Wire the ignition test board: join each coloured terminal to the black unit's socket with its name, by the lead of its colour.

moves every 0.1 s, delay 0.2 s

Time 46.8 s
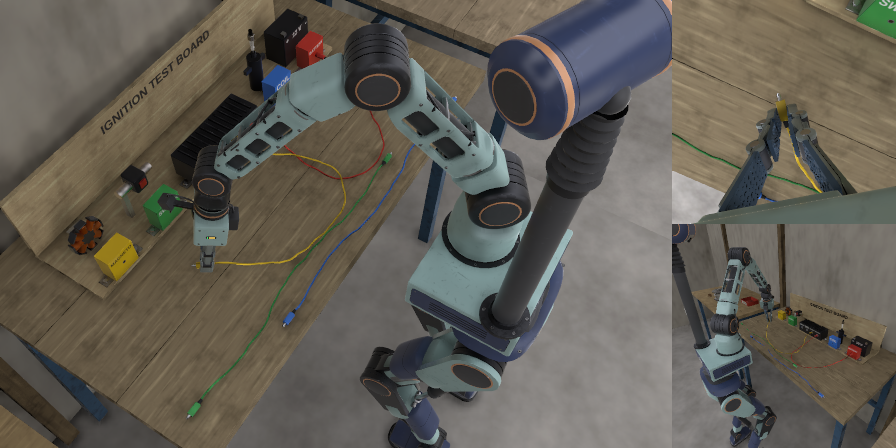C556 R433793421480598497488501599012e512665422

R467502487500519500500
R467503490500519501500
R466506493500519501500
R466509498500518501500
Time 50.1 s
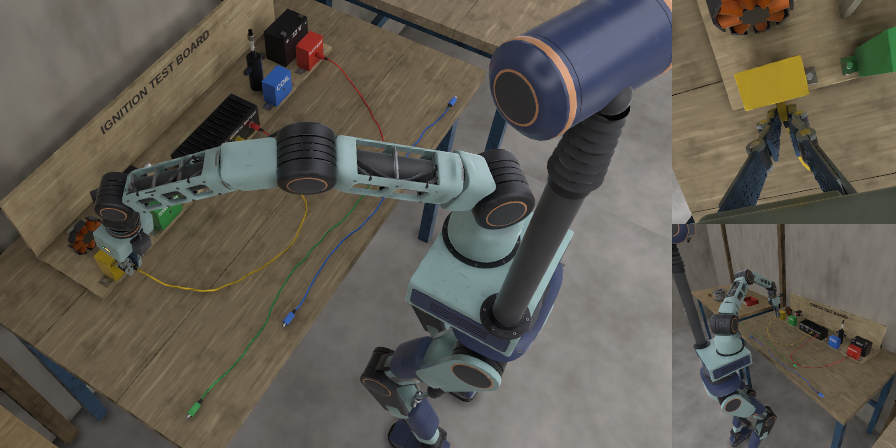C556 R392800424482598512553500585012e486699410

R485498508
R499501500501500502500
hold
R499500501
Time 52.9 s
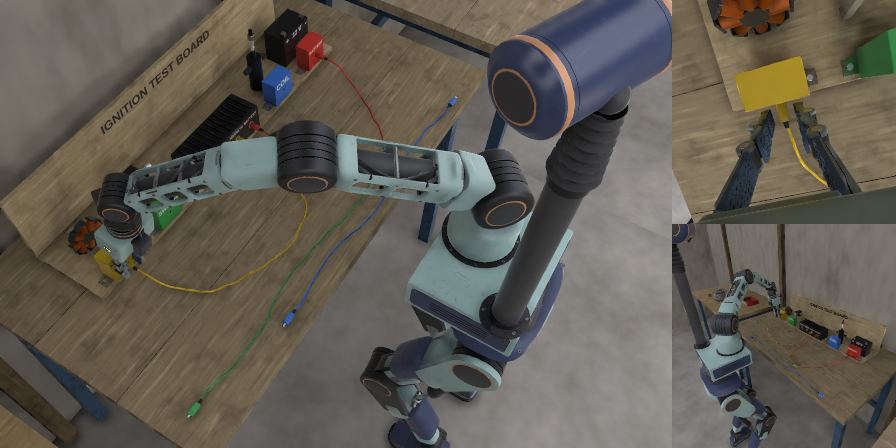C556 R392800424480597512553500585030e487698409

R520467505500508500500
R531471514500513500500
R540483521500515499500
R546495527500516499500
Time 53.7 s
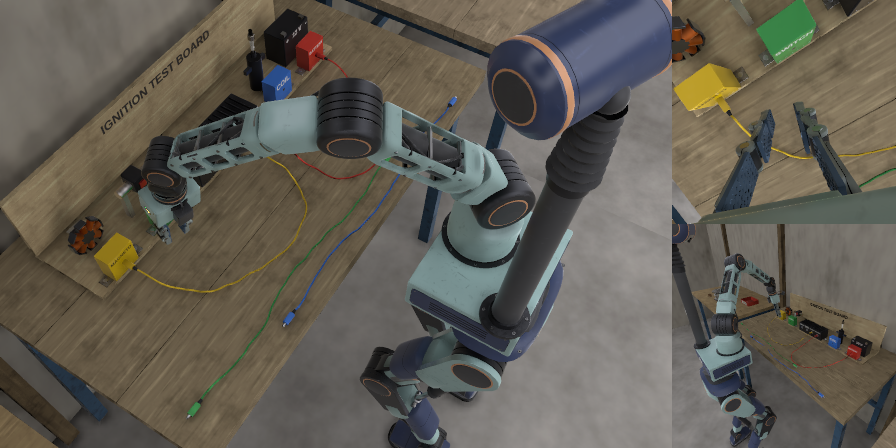C556 R419786437485597517577501564030e502675408

R548502529500516499500
R547501529500515499500
R548501530500516498500
R548501529500516498500
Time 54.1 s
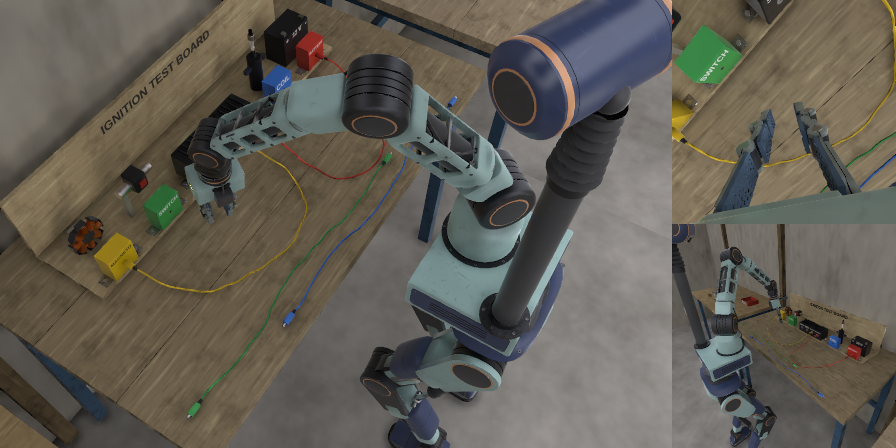C556 R440787449489597520590501544030e512666409

R548501529500516499500
R547501528500515499500
R547501529500516499500e513492504
R548501529500516499500e512493505
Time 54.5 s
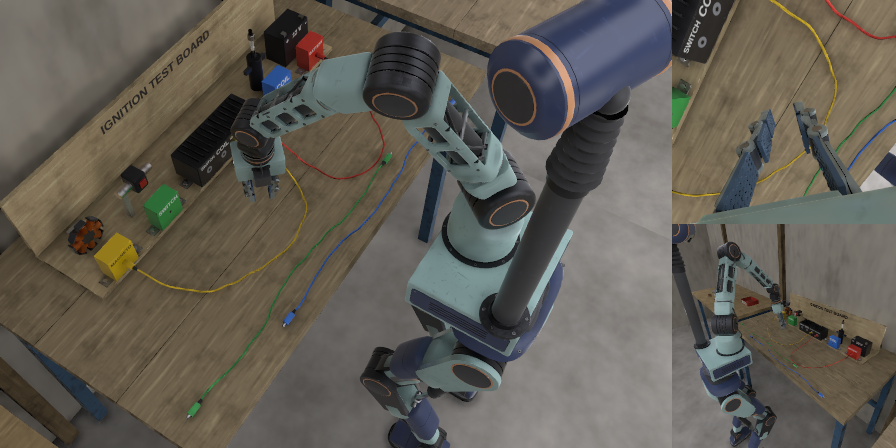C556 R461787462495598521598501521030e520660413

R547501528501515499500
R547501528501516499500
R548501529500516499500
R548501530500516500500
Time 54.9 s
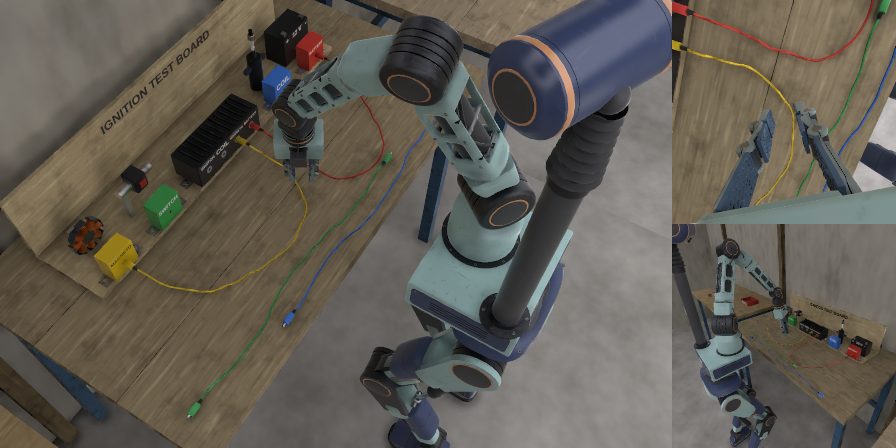C556 R480788473499598522600500501030e526656416

R548502529500516500500
R548504529500516499500
R546508528500515499500
R545512528500515499500
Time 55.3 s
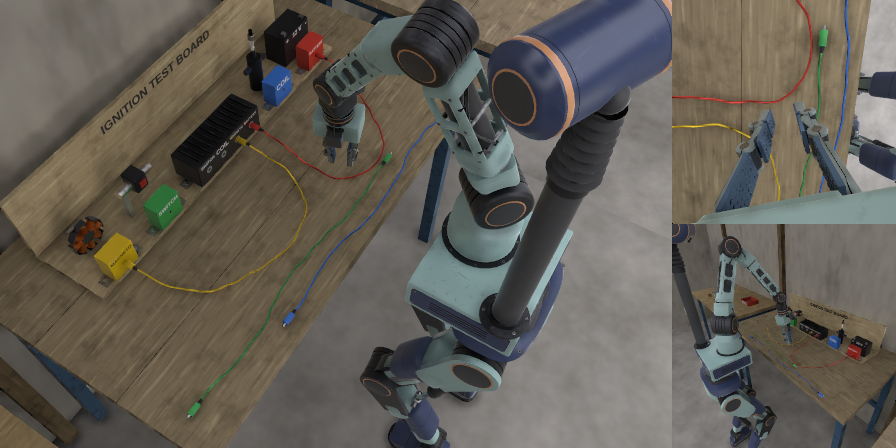C556 R501788485504598521597501476030e530654422

R541517524500514499500
R534519520501513499500
R525517515501510500500
R517512510500506500500
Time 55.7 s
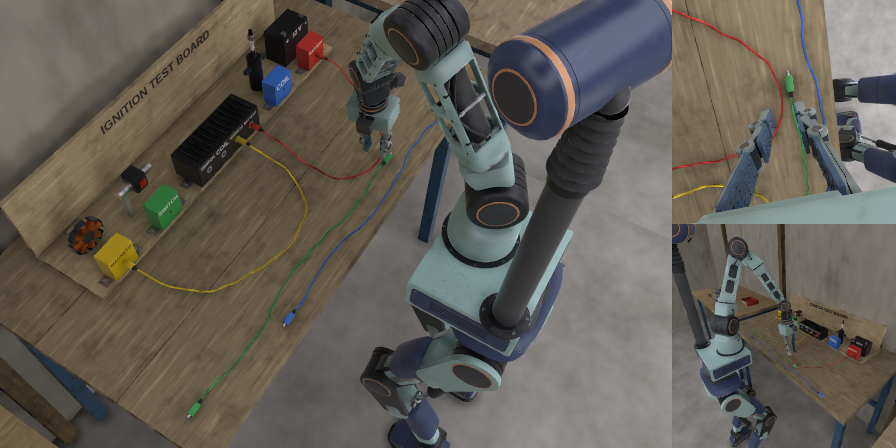C556 R523794498510598518588500453030e528655432

R509506505500503500500
hold
hold
hold
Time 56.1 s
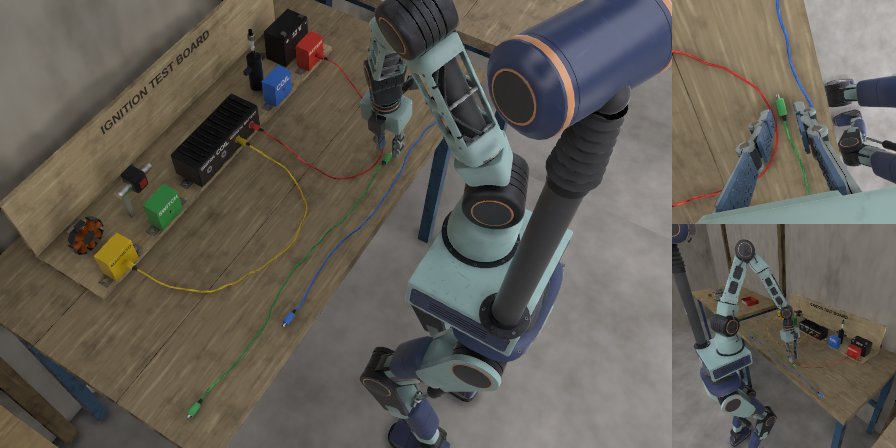C556 R529799501511598517584500445030e526658440

R498506501500501499494
R496513502
R496517502500501500500
R498517501500501500500
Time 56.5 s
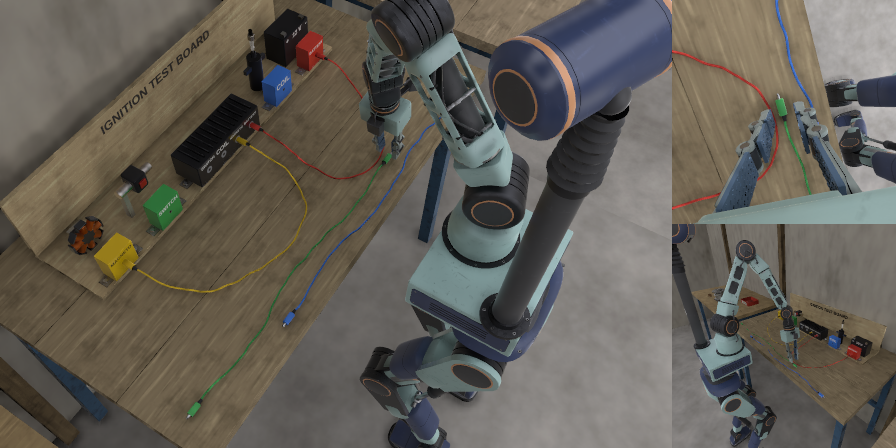C556 R528801501512598517583499445027e524659440

R499515501500501500500
R499512500
R500508500
R500505500
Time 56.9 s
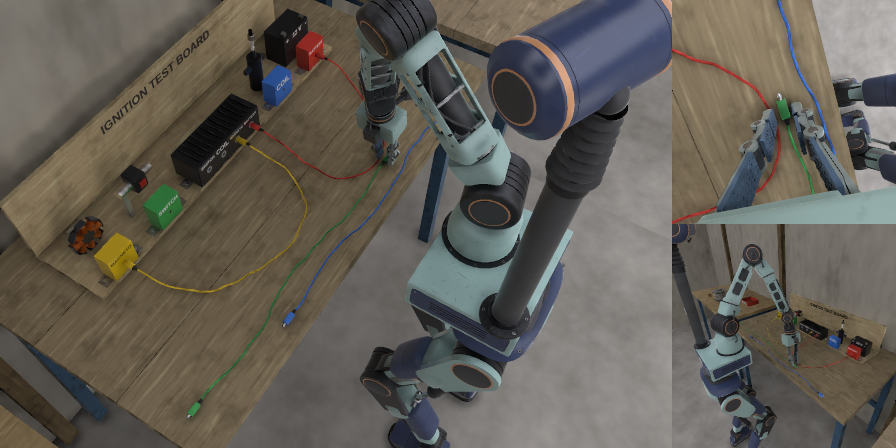C556 R527807502513598517583499444024e520663445

R500503500
hold
hold
R501502499500500500476
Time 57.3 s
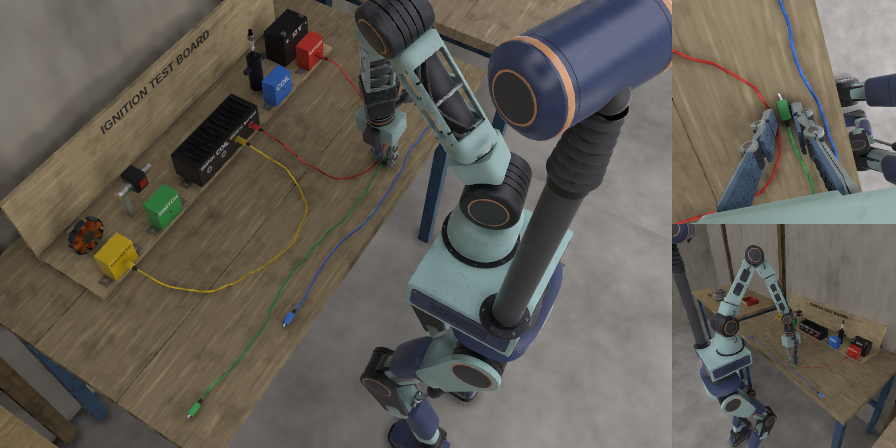C556 R527809502512598517583500444024e519664447

hold
hold
hold
hold
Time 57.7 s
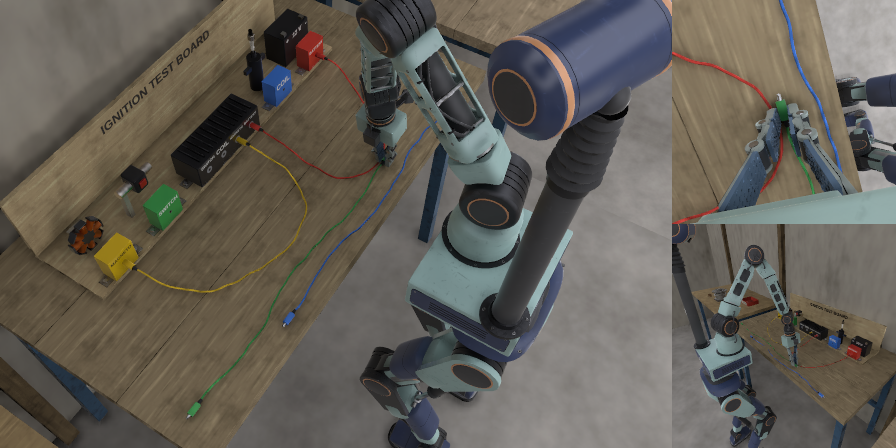C556 R527809502511598518583500444012e520664448

hold
hold
hold
R497489501500499499500
R492476504500497499500
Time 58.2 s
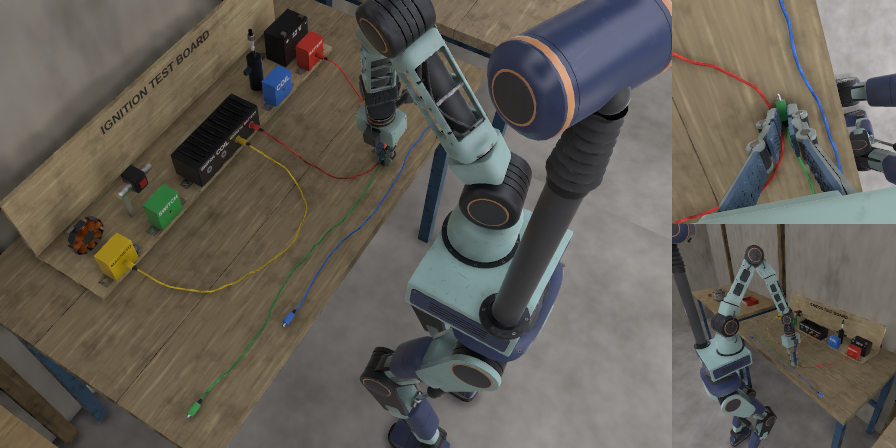C556 R527809502512598518583500444011e519664448

R485467508500491500500
R479465511500484500500
R470471514500482500500
R463482516500482500500
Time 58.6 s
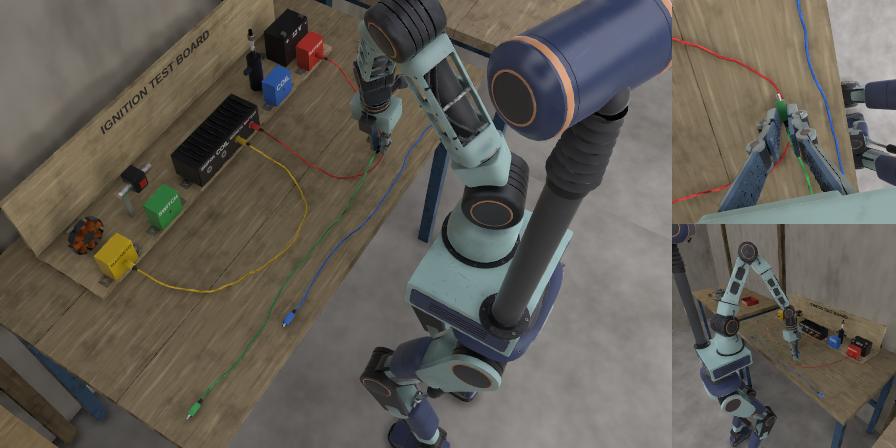C556 R522798505510598519588500452011e522660441

R457492517500481499500
R455497517500481500500
R455500515500481501500
R455500512500481501500
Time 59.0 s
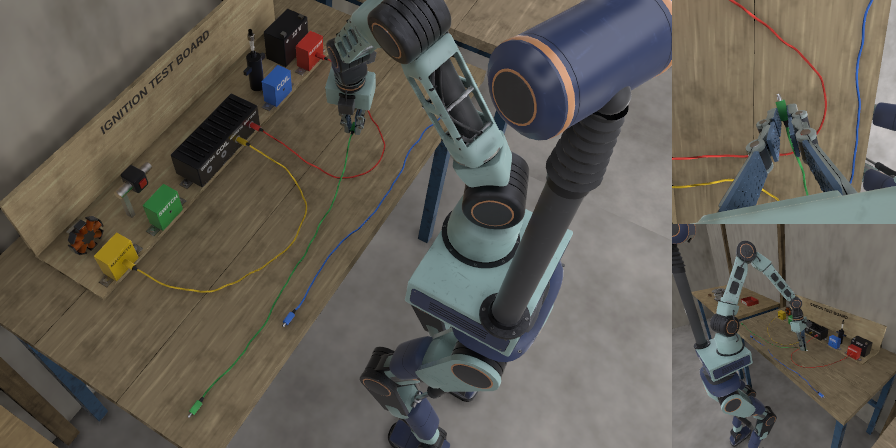C556 R506792512506598520598499479011e523659439

R453500504500480501500
R453501495500481501500
R455501485501481501500
R459501477500481501500
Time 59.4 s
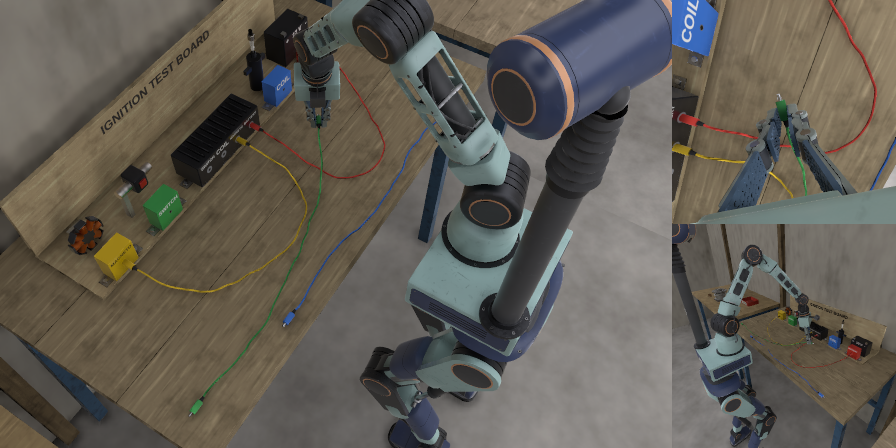C556 R488792516500598521600499504011e518663444

R463501469500481500500
R467502466500481500500
R470502462500481501500
R473501461500481501500
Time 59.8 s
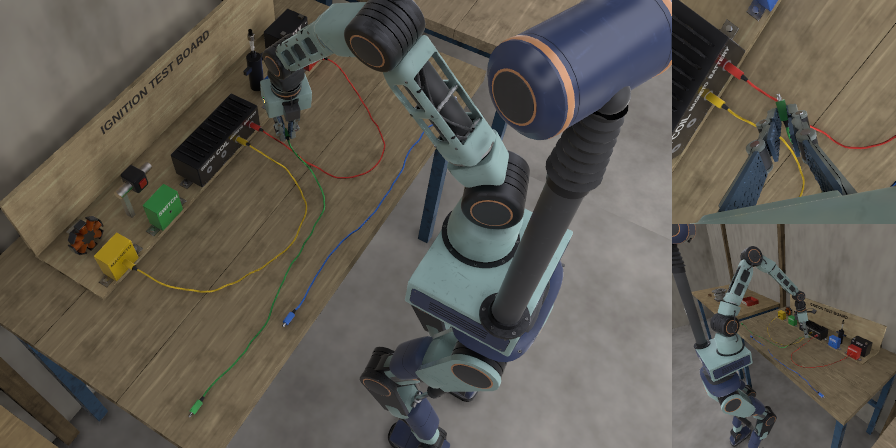C556 R468792504494598520593499536011e515665441

R474501460500481500500
R474502461499482500500
R471504463499481500500
R469506468499481500500
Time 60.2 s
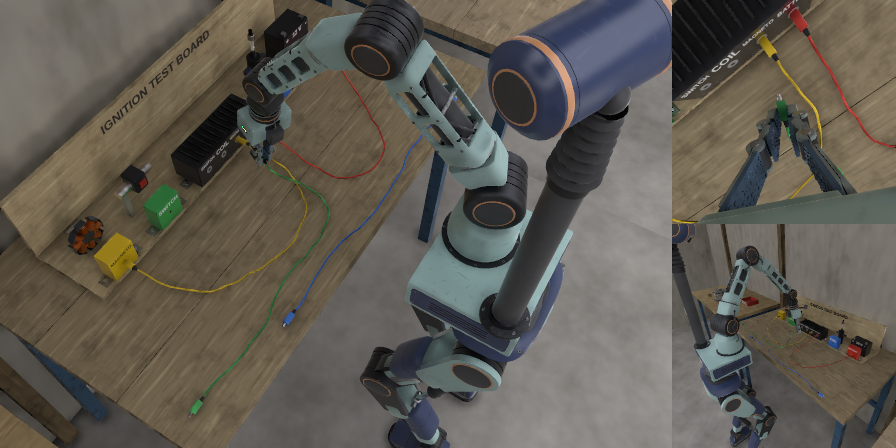C556 R456793487488598517579499561011e515664436

R467510482500483500500
R467513496500485501500
R475513506499490501500
R483510509499495501500
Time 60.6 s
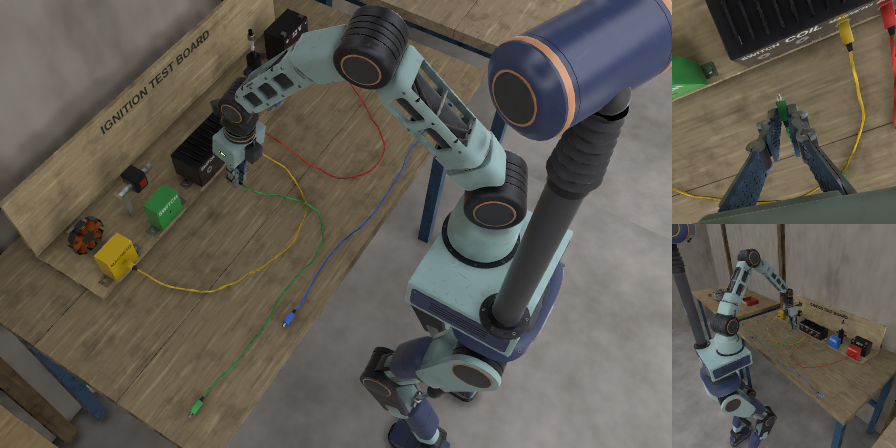C556 R442796477484598514559498580011e510667435

R491505506500498501500
hold
hold
hold
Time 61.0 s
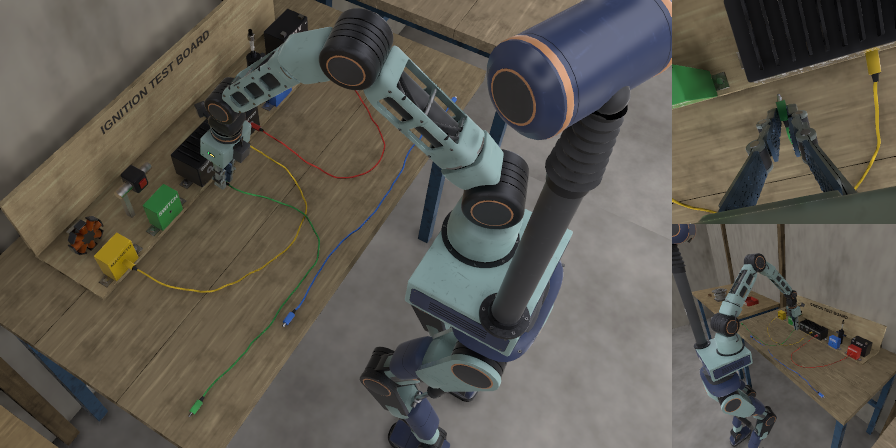C556 R435800479483598511553500585011e505673440

hold
R499499502
R499499504
R499500505
R498500505501500501500
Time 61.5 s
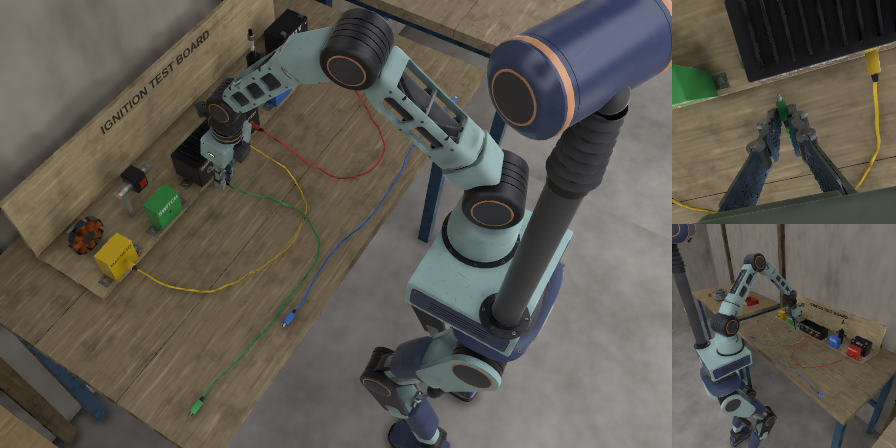C556 R435800479483598512553499585011e505673440

R498500505
R498500505
R498500505500500501500
R498499505
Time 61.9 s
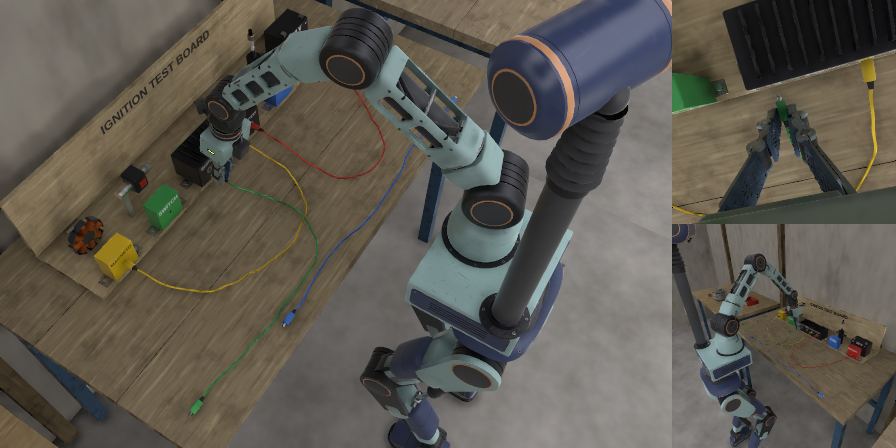C556 R434800482482598513553499585011e505673441

R497499504
R496500503
R495500503
R495499503
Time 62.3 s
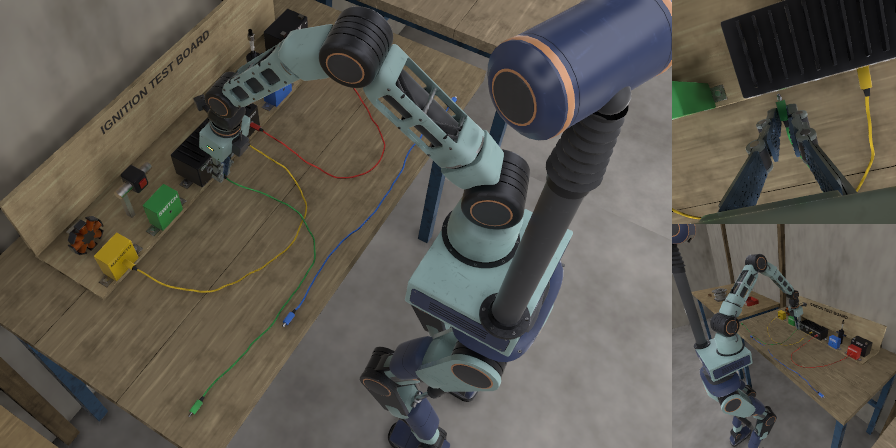C556 R433799484481597512553500585011e505674442

R494499504
R493499504
R493499505
R491499505
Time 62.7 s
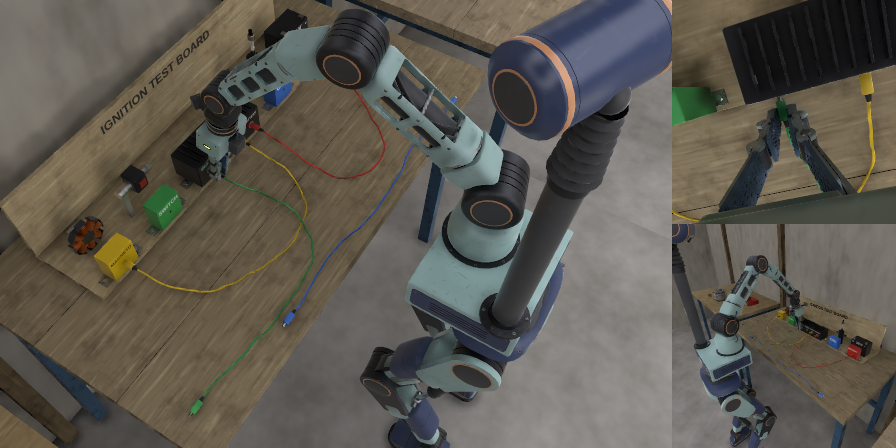C556 R432800484482598512553500585011e504675443

R490498506
R489498507
R489498507
R487498508
